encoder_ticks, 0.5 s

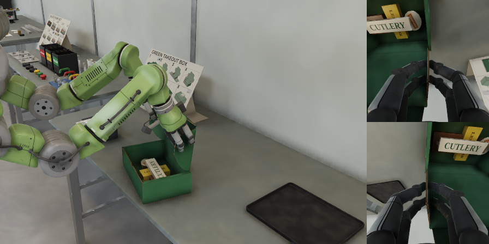R joints -8 -6 52 81 135 126 48, 581 -131 987, 43 5 -90, -10 100 1, 0, tips 18 -7 146, 18 7 146, -18 8 146, -18 -5 146. L joints -11 -6 53 78 135 125 50, 582 104 987, 42 -6 -90, 12 99 -1, 0, tips 18 6 146, 18 -7 146, -18 -7 146, -18 6 146. Torso joints 736. Base. Camera 182 -1025 1522, 37 83 -42, 92 -40 1
1958,1978,2637,2966,3585,3477,2595,0,18,-7,146,18,7,146,-18,8,146,-18,-5,146,1920,1984,2651,2936,3584,3465,2621,0,18,6,146,18,-7,146,-18,-7,146,-18,6,146,736,0,0,2048

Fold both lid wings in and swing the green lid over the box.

1858,1856,2537,3169,3552,3256,2920,0,18,9,137,18,-15,134,-18,-14,134,-18,19,132,1816,1863,2558,3133,3533,3258,2946,0,18,-9,138,18,15,133,-18,14,134,-18,-15,133,736,0,0,2048
